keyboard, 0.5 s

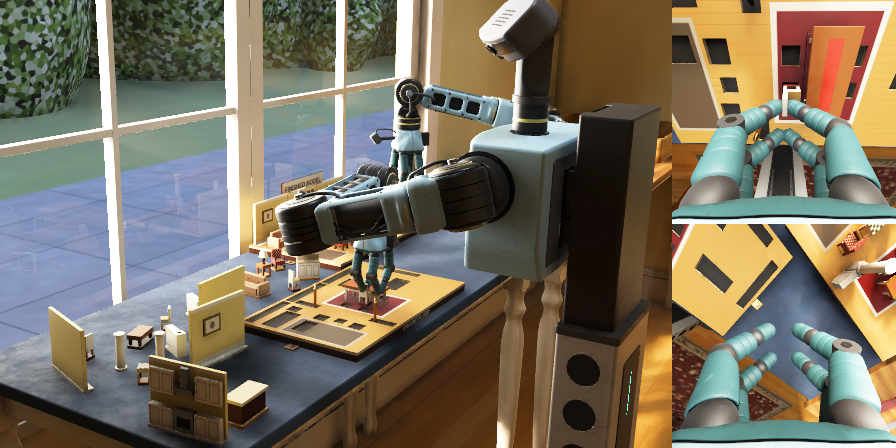R 174 470 2073, 0 100 0, -25 0 97, 16, tips 19 -17 131, 19 16 131, -19 16 131, -19 -17 131. L 83 609 1722, -2 100 -2, 54 2 84, 0, tips 19 9 130, 19 -7 131, -19 -6 130, -19 5 130. Base. Camera 671, 0 27 96, 100 -1 0

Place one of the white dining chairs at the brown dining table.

L> f2 s1
